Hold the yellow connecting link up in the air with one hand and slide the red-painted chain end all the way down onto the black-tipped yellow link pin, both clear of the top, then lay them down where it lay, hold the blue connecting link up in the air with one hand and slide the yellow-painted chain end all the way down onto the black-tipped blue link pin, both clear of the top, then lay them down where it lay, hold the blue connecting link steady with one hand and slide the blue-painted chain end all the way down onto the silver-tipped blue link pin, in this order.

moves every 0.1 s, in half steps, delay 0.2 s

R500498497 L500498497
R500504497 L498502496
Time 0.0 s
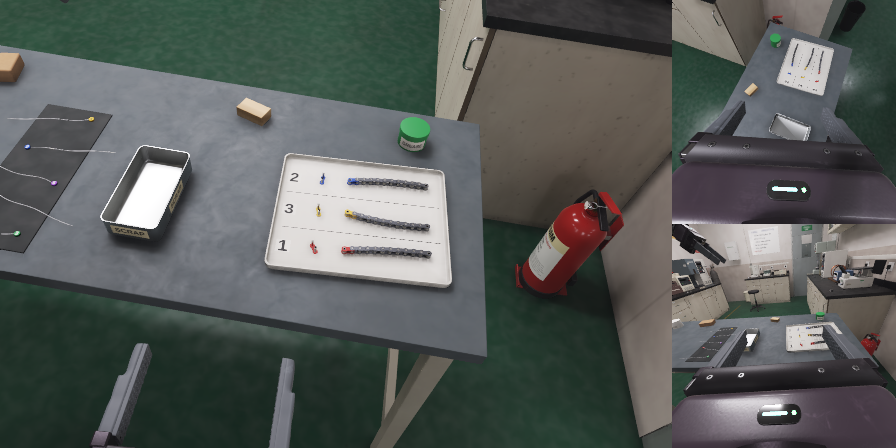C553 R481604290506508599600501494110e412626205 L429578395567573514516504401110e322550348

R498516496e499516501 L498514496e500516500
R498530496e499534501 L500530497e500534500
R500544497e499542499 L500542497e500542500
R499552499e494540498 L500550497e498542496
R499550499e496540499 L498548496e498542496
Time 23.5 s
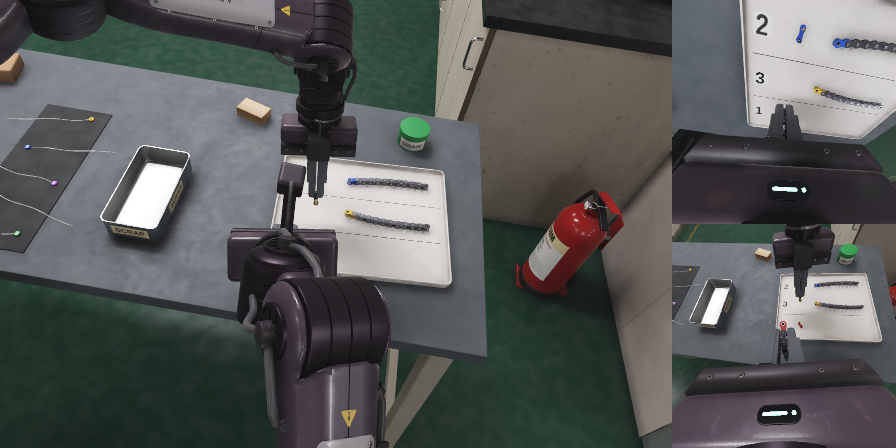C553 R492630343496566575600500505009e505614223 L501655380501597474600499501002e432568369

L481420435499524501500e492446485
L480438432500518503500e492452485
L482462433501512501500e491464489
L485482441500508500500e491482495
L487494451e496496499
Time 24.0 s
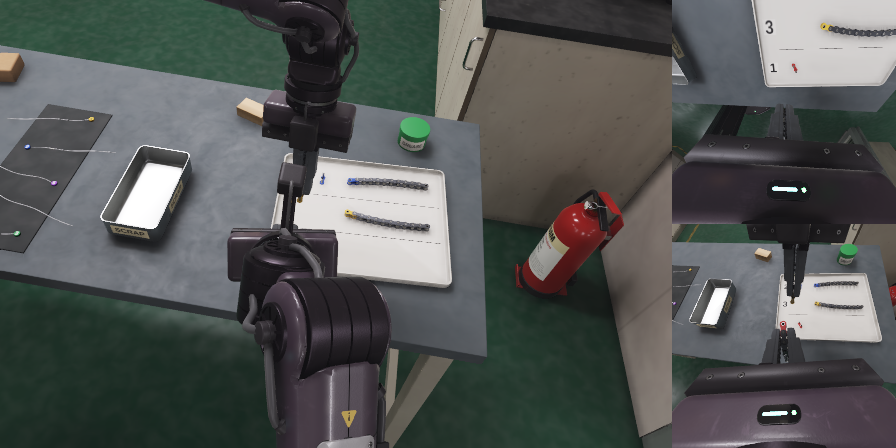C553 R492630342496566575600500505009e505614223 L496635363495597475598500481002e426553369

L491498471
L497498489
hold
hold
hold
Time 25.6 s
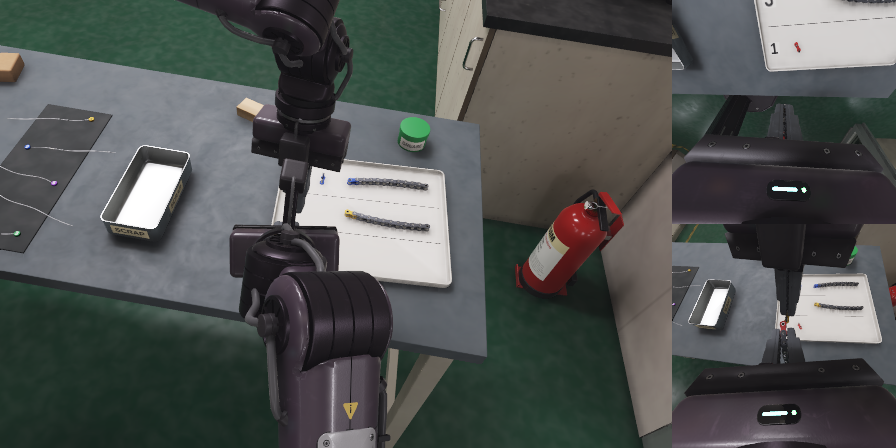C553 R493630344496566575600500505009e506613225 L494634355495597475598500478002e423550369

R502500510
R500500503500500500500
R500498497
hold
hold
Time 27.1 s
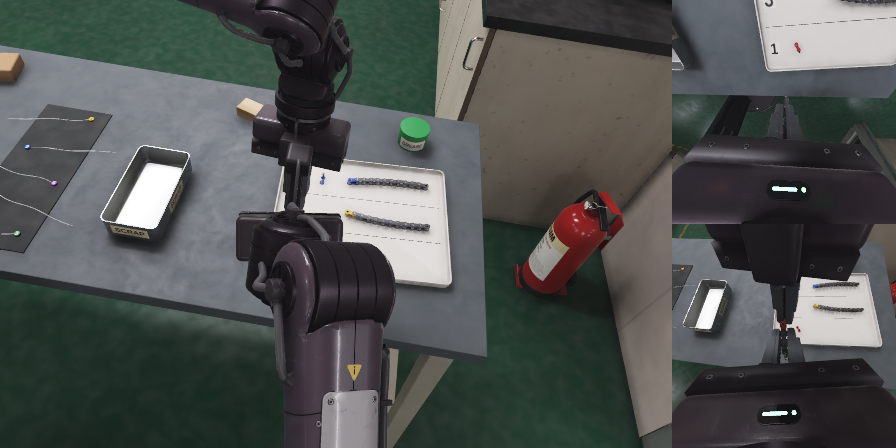C553 R493632348497569573600500504009e505611229 L494634355495597475598500478002e423550369

hold
hold
R500498497494500500500
R500500497492500500500
R499502499493500499500
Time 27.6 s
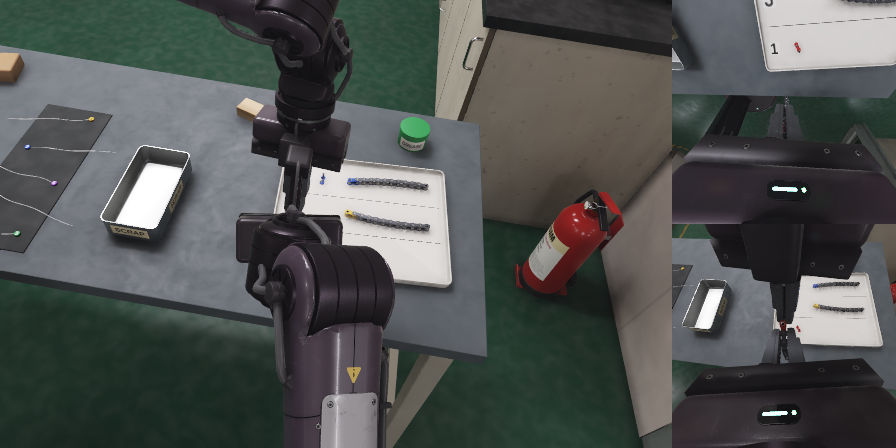C553 R493632348497568573600500504009e505612229 L494634355495597475598500478002e423550369

R497506497496500499500
R498504496
hold
hold
hold
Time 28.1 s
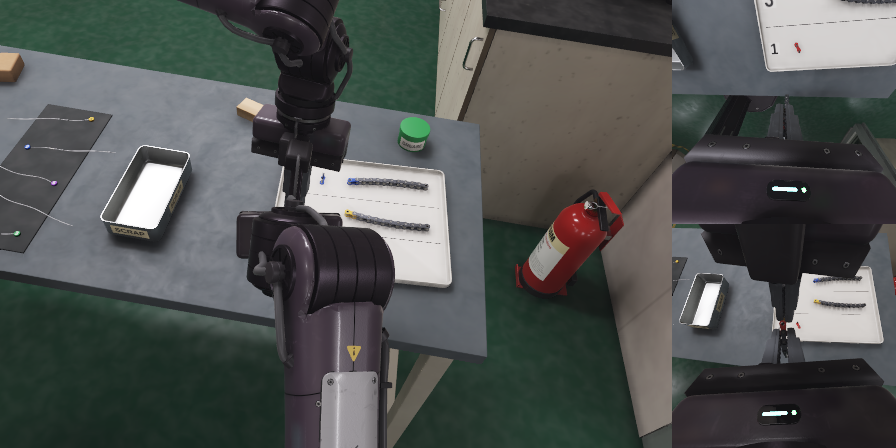C553 R493633348497572569600500504009e505610232 L494634355495597475598500478002e423550369

hold
R499498499496500499500
R498496496493500499500
R497496497492500500500
R500498497492500500500e504474517
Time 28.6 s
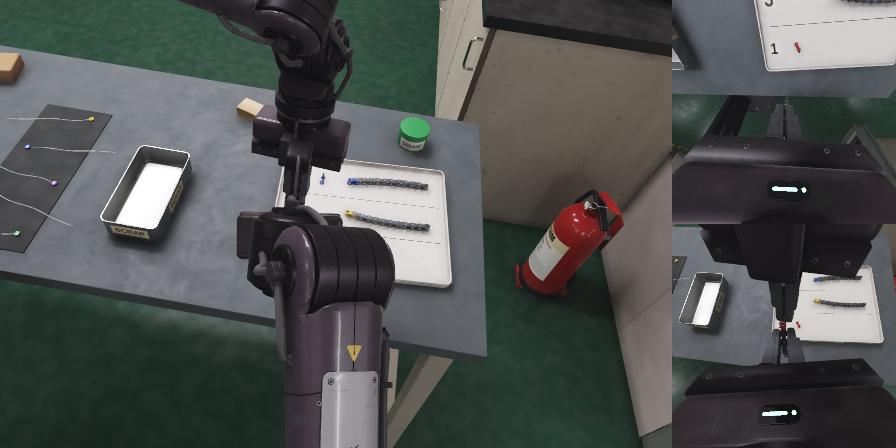C553 R493633348497573568600500504009e505609233 L494634355495597475598500478002e423550369

R500498497490500499500
R498498496491500498500e505470512
R497502497496500499500 L498498496
R498504496497500500500e503484503
R498504496497500500500e503488503
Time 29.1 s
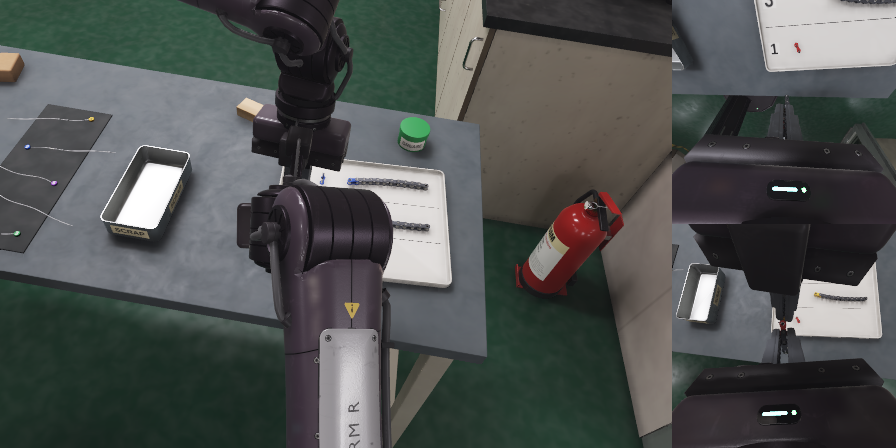C553 R493633348498579561600499504009e506602237 L494634355495597475598500478002e423550369

hold
hold
hold
hold
hold
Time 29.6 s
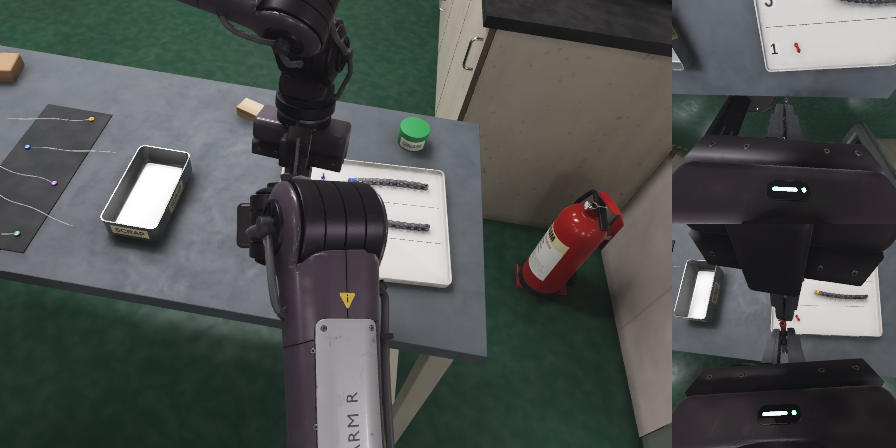C553 R493634348498580560600499504009e507600237 L494634355495597475598500478002e423550369

hold
R499498499
R500496497e503486500
hold
R498496496
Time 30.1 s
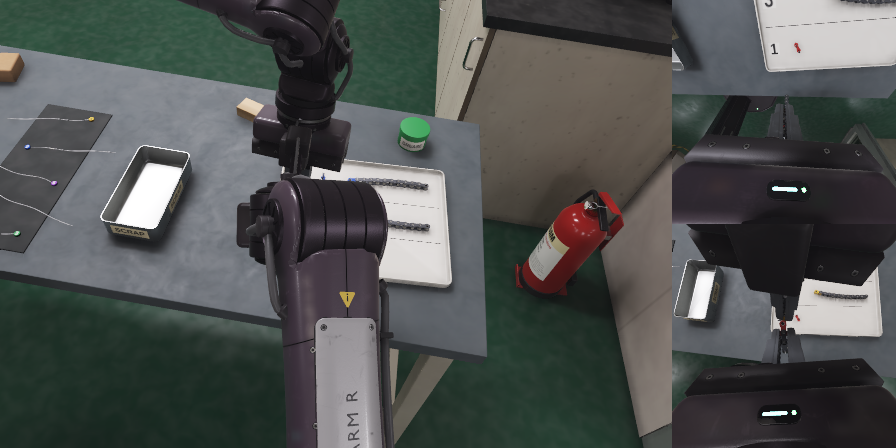C553 R493634348498580560600499504009e507600237 L494634355495597475598500478002e423550369

hold
hold
hold
hold
R499496499497500500500
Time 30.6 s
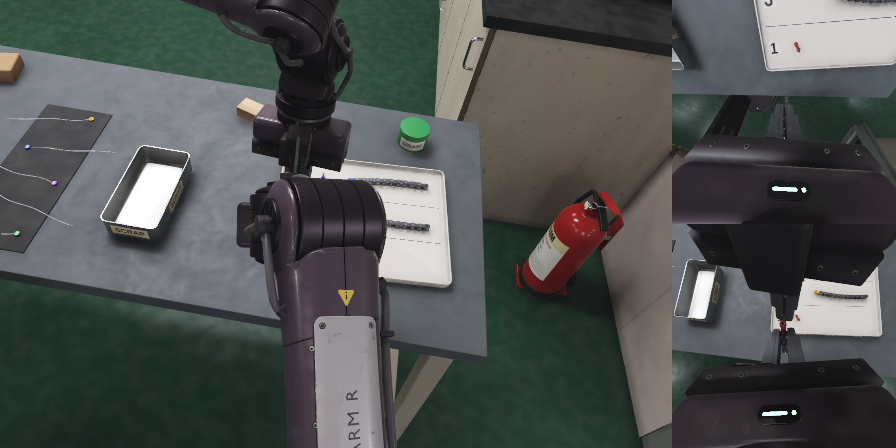C553 R493634348498580560600499504009e507598237 L494634355495597475598500478002e423550369

R500496497492500500500e501474514
R498498496490500499500
R498498496491500498500e499470516
R497502497493500499500
R500504497494500500500e498482511
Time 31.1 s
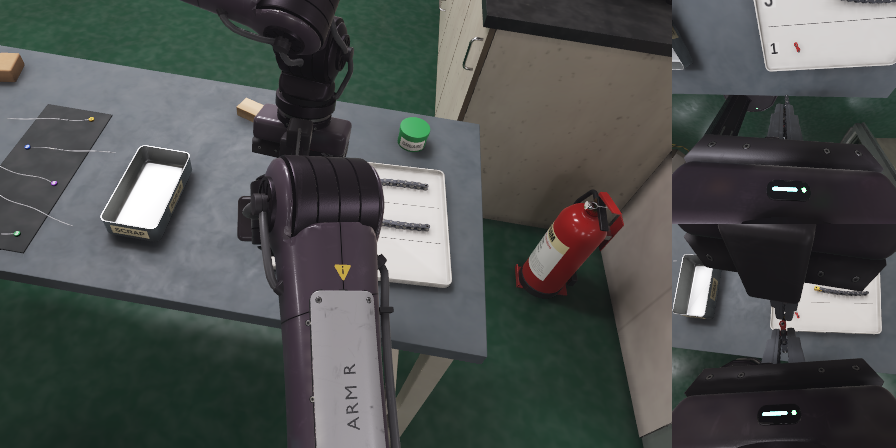C553 R494634348498583555600499504009e507594239 L494634355495597475598500478002e423550369

Re500490503
hold
hold
hold
hold
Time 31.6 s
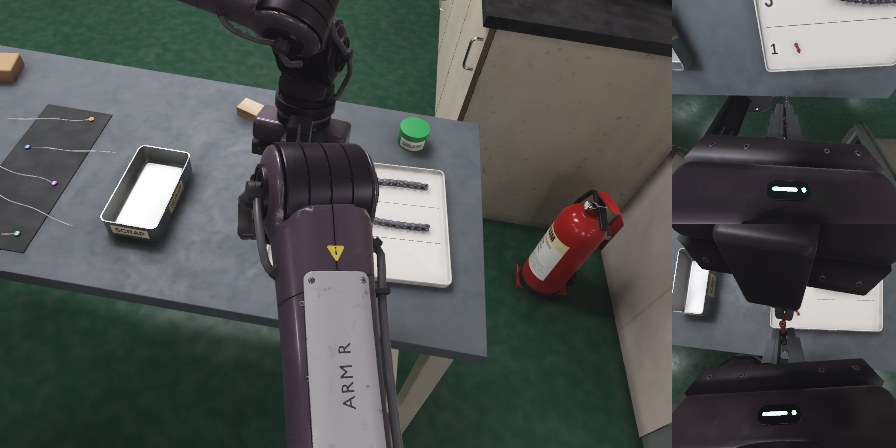C553 R494634348498585552600500505009e507590241 L494634355495597475598500478002e423550369

hold
R497498497e500490503
R497496497e501484501
R499494499
hold
